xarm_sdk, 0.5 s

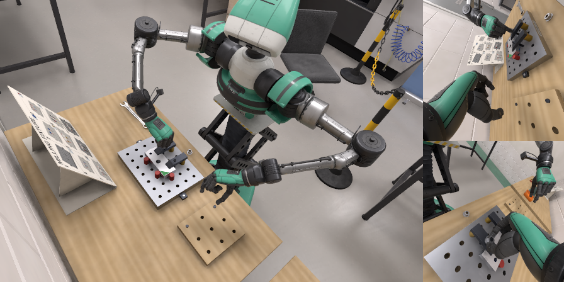R 429 -29 96, 0 0 -100, -32 95 0, 5, tips 15 31 124, 16 58 125, 7 45 63, -10 43 56, -22 42 50. L 452 278 150, 57 2 -82, -35 91 -22, 32, tips 15 -14 124, 15 -79 125, 6 -44 74, -10 -40 66, -21 -39 60. Base. Camera 850 563 970, -51 -43 -75, -75 64 14
right.set_servo_cartesian([428.9, -29.2, 95.6, -180.0, 0.1, -161.2])
right.set_gripper_position(48)
right.move_thumb(15.0, 31.0, 123.7)
right.move_index(16.2, 57.9, 125.4)
right.move_middle(6.9, 44.8, 62.8)
right.move_ring(-10.0, 42.8, 55.8)
right.move_little(-21.8, 41.7, 50.4)
left.set_servo_cartesian([451.7, 277.9, 150.3, -164.8, 31.7, -150.7])
left.set_gripper_position(288)
left.move_thumb(14.6, -13.9, 124.3)
left.move_index(15.0, -78.9, 125.0)
left.move_middle(6.4, -43.8, 74.3)
left.move_ring(-9.8, -39.9, 66.1)
left.move_little(-21.0, -38.7, 60.0)
base.move(0.0, 0.0, 0.0)

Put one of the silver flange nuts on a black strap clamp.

right.set_servo_cartesian([429.6, -30.1, 95.2, -180.2, -0.3, -206.2])
right.set_gripper_position(0)
right.move_thumb(17.0, 41.3, 120.8)
right.move_index(17.8, 46.9, 121.6)
right.move_middle(6.9, 44.8, 62.6)
right.move_ring(-10.1, 43.1, 55.7)
right.move_little(-21.4, 41.8, 50.3)
left.set_servo_cartesian([452.0, 277.9, 149.9, -165.0, 31.7, -150.8])
left.set_gripper_position(284)
left.move_thumb(14.7, -14.7, 124.3)
left.move_index(15.1, -79.4, 124.9)
left.move_middle(6.4, -43.8, 74.4)
left.move_ring(-9.9, -40.0, 65.9)
left.move_little(-20.7, -38.6, 59.9)
base.move(0.1, 0.0, 0.0)
